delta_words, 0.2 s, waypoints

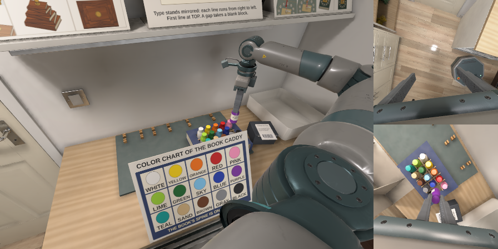R 226 453 615, -1 100 0, 42 1 91, 23. L -656 356 -199, 0 100 0, 71 0 71, 128. Base. Head -45 42. Camera 688, 0 67 74, 100 0 0

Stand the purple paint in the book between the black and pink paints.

R right 14 down 46 away 5 tipaway 0 close 23 L right 0 B500500500 E500500
